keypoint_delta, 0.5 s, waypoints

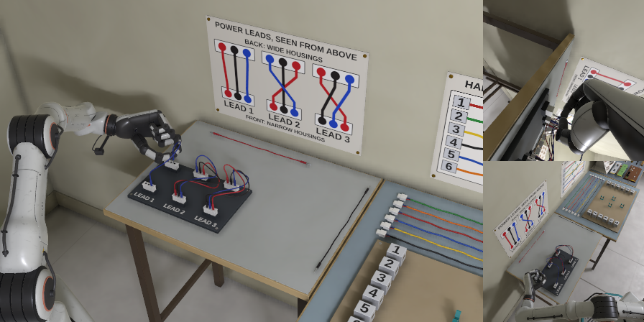R -265 1181 1450, 68 30 -67, 70 0 71, 0, tips 24 56 155, 27 74 157, 9 64 89, -14 61 79, -31 59 72. Base. Camera 2030, -4 64 77, 100 6 0

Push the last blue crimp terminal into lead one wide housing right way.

R500503500t501505498i501494497m500500500r500500500l501500500 B500500500
